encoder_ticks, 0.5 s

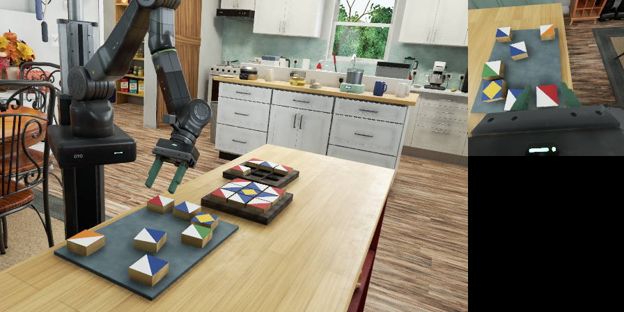R joints -24 54 100 -73 46 -37, 600 49 76, 38 -58 -72, -83 -55 0, 58. Torso joints 483. Base. Camera 1415 -279 422, -80 53 -28, 53 84 8
1780,2663,3189,1213,2566,1629,58,483,0,0,2048

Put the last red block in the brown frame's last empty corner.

1779,2690,3186,1189,2559,1662,58,483,0,0,2048
